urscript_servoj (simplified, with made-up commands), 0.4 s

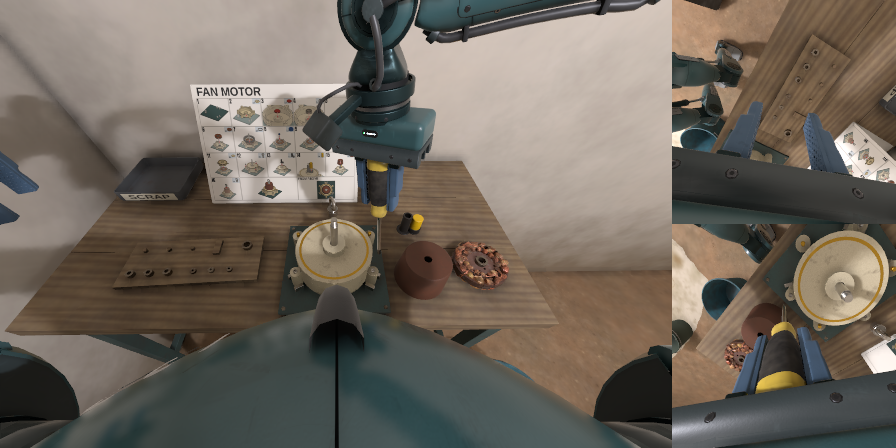R joints 127 20 -110 107 -54 85 108, 358 -63 252, -9 -13 -99, 53 83 -16, 29. L joints 132 86 -101 119 -71 115 -33, 310 389 296, 0 0 -100, 94 34 0, 44. Torso joints 388. Base. Head 0 50. Camera 106 0 492, 64 0 -77, 0 -100 0
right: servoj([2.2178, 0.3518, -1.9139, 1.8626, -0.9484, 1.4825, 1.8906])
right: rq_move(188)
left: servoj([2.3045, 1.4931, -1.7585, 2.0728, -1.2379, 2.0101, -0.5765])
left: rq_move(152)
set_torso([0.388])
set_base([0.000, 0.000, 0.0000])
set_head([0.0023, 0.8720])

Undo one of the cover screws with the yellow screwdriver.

right: servoj([2.3109, 0.4155, -2.0267, 1.9629, -0.9037, 1.2889, 2.4453])
right: rq_move(254)
left: servoj([2.3022, 1.4937, -1.7598, 2.0740, -1.2403, 2.0075, -0.5770])
set_torso([0.389])
set_base([0.000, 0.000, -0.0001])
